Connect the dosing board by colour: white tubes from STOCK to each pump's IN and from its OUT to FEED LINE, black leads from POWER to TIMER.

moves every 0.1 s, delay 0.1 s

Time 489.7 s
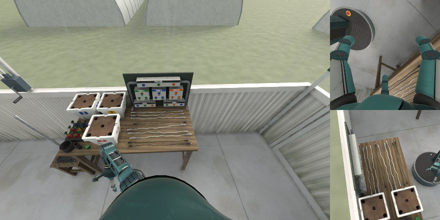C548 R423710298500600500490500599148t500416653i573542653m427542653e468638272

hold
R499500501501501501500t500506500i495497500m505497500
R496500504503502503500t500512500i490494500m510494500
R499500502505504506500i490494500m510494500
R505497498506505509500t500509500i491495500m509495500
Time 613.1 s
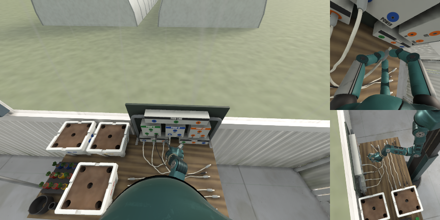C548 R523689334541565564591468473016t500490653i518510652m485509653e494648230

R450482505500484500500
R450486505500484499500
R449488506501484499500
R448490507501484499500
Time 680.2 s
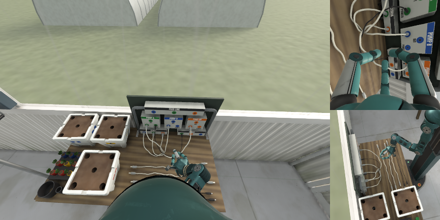C548 R516689324473550582560442555023t500480653i517510652m483510652e495649240

R460516477495483500500
R460516476495483499500
R461515476495482499500
R462515475495482499500
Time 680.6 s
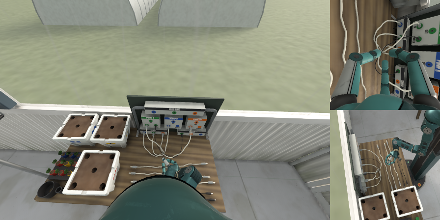C548 R497696312454556569543446573023t500480653i517510652m483510652e492649234

R463515476495483499500
R462516476495483499500
R463516476495483499500
R464516476495483498500
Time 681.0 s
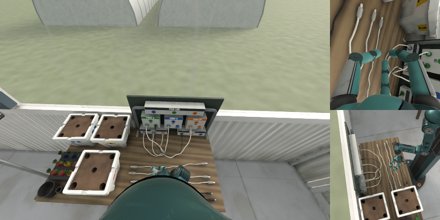C548 R480704301439562550521451585023t500480653i517510652m483510652e492648229

R464516476495483498500
R464516476494483498500
R466518476494483498500
R468519478495484498500
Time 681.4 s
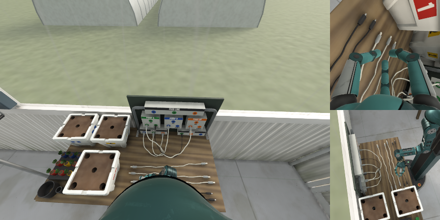C548 R464711290431567528496458591023t500480653i517510652m483510652e496648226

R471519481496486498500
R477519484497489498500
R486517490498493499500
R493513495499496500500
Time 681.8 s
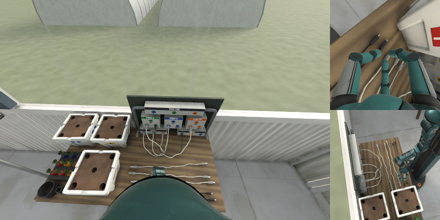C548 R453720281430570510477464590023t500480653i517510652m483510652e501648230

R498507498
R500502500
hold
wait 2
R493501501500498500500t500502499i498499499m502499499
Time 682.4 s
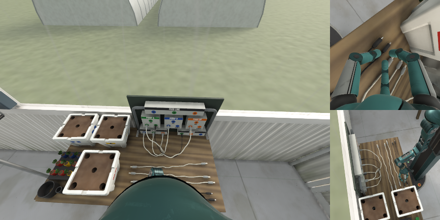C548 R451723280429570508475464590023t500480653i517510652m483510652e501649232

R485503503500496500500t500507497i492495496m508495496
R483504504500496499500t500503499i497498499m503498499
R484504504500496500500t500507497i491495496m508495496
R489507502t500496502i504502503m496502503
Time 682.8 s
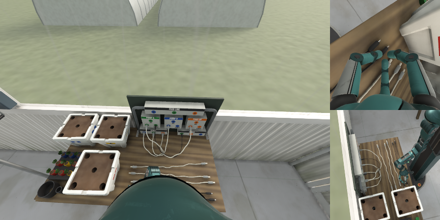C548 R446724281430571506471464589013t500485651i512507650m488507650e501649237

R495510500t500496502
R499510499
R500507500i503502501m497502501
R500504501
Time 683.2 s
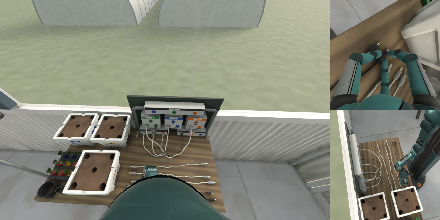C548 R443727281429570504469464588018t500482652i515509653m485509652e500649240

R500504500t500497501
R500503500500500499500
Rt500495502m498501501
hold
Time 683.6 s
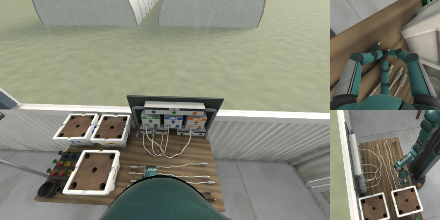C548 R443728282429570503469465588018t500484651i516509653m485509652e499649241

Rt500516498m516491494
Rt500518498m517490492
Rt500516497
Rt500511497
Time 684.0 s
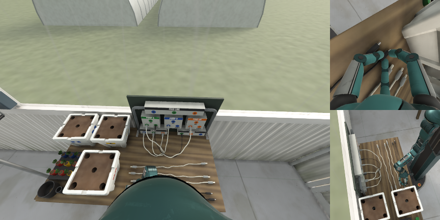C548 R443728282429571503469465588014t500488652i516509653m487507652e499649241

hold
hold
Rm516491491
hold
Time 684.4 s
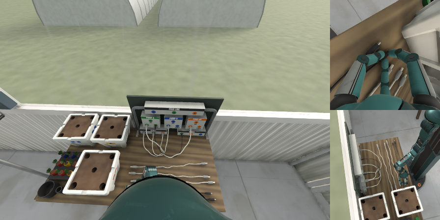C548 R443728282429571503469465588013t500490654i516510653m487508652e499649241

Rt499509496
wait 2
R501494503500502500500
R505483507500504500500
R514473515501508500500
R524469523501513501500
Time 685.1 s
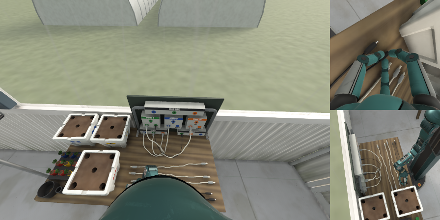C548 R445724283429571505472465589013t500489654i516509653m487507652e500649239

R529471527501516502500
R531475530502518501500
R531479532502518501500
R531481532502518501500
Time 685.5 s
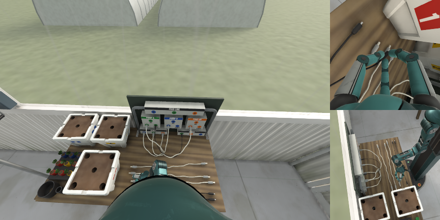C548 R456712295432569523493462592013t500489654i516510653m487507652e499649235

R531482532502518500500
R532482532501518500500
R533481533501518500500
R533481533502518500500
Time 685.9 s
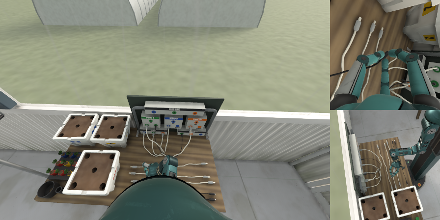C548 R471703310440568542519461590013t500489654i516510653m487507652e498649237

R533481533502518500500
R533481533501518500500
R534482533500517500500
R534482533500517500500
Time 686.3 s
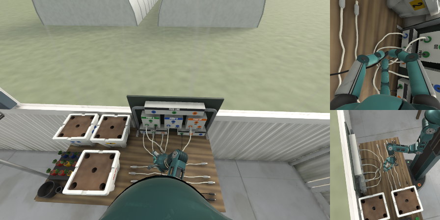C548 R484696323452567557539459582013t500489654i516510653m487507652e499649243

R534483533499518500500
R534483533499518500500
R535484534499518500500
R534486534499518501500
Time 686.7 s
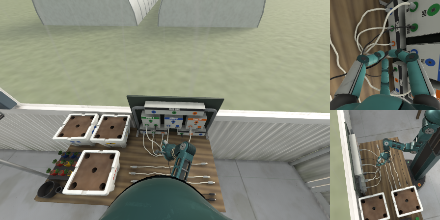C548 R502687340471568567562460567013t500489654i516510653m487507652e503649253

R534488535498517501500
R532491537498516501500
R527497535499514501500
R520503531499510501500
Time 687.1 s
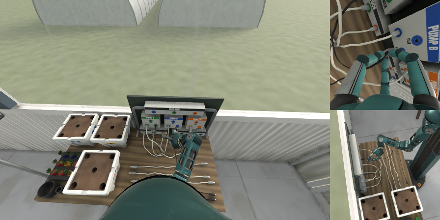C548 R517682356488569571578463550013t500489654i516510653m487507652e510646265

R511506523499506501500
R504506513
R501504506
hold
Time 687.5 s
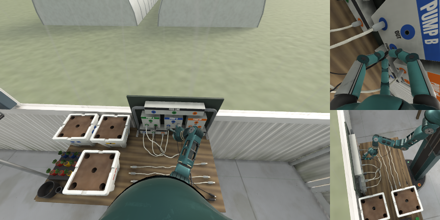C548 R523684366494570571584465542013t500489654i516510653m487507652e513643273

hold
hold
hold
Ri510506500
Ri512507500
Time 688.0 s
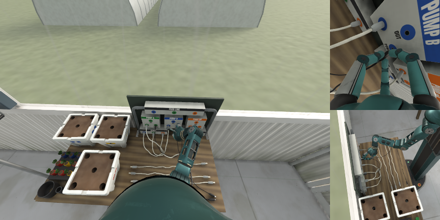C548 R523684367494570571584465542013t500489654i517510653m487507652e513642274

Ri513507500
Ri511506500
hold
hold
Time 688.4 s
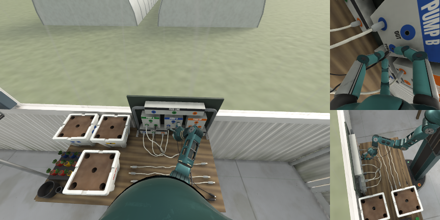C548 R523684367494570571583465542024t500489654i531518653m487507652e513642274

hold
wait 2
Ri487492500
hold
Ri487492500
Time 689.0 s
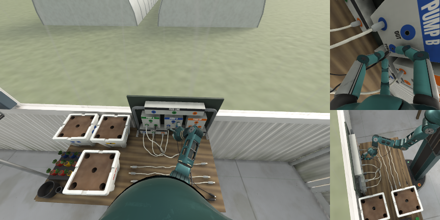C548 R523684367494570571583465542022t500489654i529516653m487507652e513642274

Ri492495499
hold
hold
hold
hold
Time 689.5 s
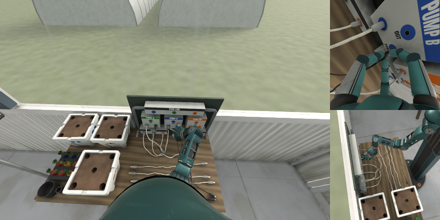C548 R523684367494570571583465542014t500489654i518510652m487507652e513642274

hold
R500499502501499500500
R499498504502498500500
R500499504
R500500504
R500499504
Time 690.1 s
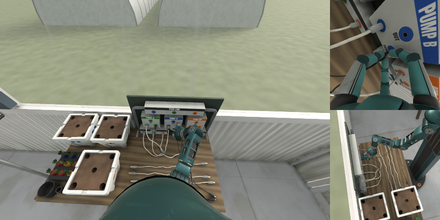C548 R523684368493569572583464543014t500489654i518510652m487507652e514642275

R500499503
R500500503
hold
R500500501
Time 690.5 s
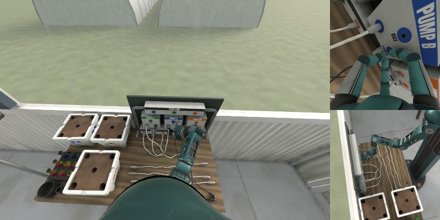C548 R523684369493569572583464543007t500494653i518510652m493504650e514641276

hold
hold
hold
hold
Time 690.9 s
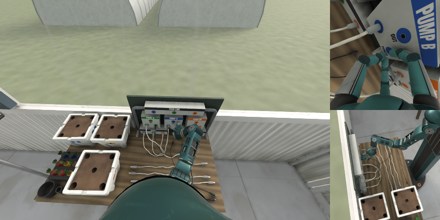C548 R523684370493569572583464543006t500494653i518510652m494504649e514641276

Rt500495499i494497500m494503503
Rt500486500i499500500m489506503
Rt500486500i501501500m488507503
Rm492505502
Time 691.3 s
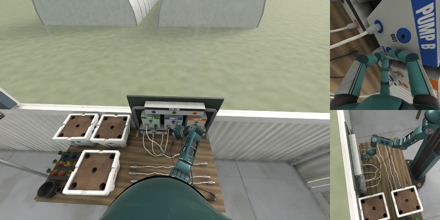C548 R523684370493569572583464543010t500489652i515509652m490506651e514641276

hold
hold
R500499499
R499495493
R499489485
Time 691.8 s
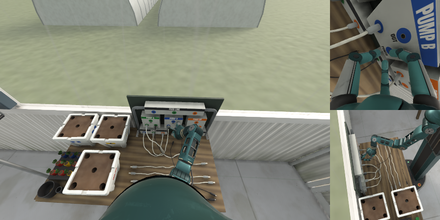C548 R523683370493569572583464543025t500479652i518510652m482510653e514641276

R498479479501502500500
R495471475501505500500
R490478477503509500500
R486491480504512500500
